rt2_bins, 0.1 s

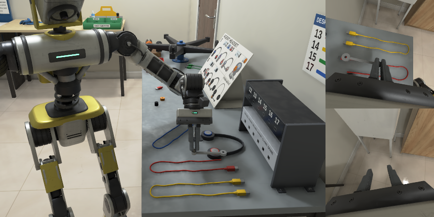R 670 -308 98, 67 0 -74, 0 -100 0, 42. L 459 283 94, 50 -28 -82, -47 -88 0, 6. Base. Camera 1060 -182 616, -77 44 -46, 49 87 1

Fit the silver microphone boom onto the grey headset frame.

0 128 128 128 128 128 128 158 128 128 128 128 128 128 255 127 128 130
